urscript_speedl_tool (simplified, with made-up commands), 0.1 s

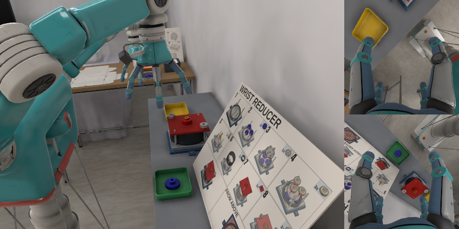R -51 225 603, 0 100 0, -10 0 100, 126, tips 0 -73 123, 72 0 123, 0 72 123, -72 0 123. L -145 302 988, 0 100 0, 10 0 -100, 126, tips 0 73 123, 73 0 123, 0 -73 123, -73 0 123. Base. Camera 510, -3 43 90, 100 8 0

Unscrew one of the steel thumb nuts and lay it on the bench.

right: speedl(in_tool([0.000, 0.000, 0.000, 0.00, 0.00, 0.00]), a=5)
right: rq_move(0)
right: set_thumb([0.000, 0.000, 0.000])
right: set_index([0.000, 0.000, 0.000])
right: set_middle([0.000, 0.000, 0.000])
right: set_ring([0.000, 0.000, 0.000])
left: speedl(in_tool([0.000, 0.000, 0.000, 0.00, 0.00, 0.00]), a=5)
left: rq_move(0)
left: set_thumb([0.000, 0.000, 0.000])
left: set_index([0.000, 0.000, 0.000])
left: set_middle([0.000, 0.000, 0.000])
left: set_ring([0.000, 0.000, 0.000])
set_base([0.217, -0.006, 0.11])
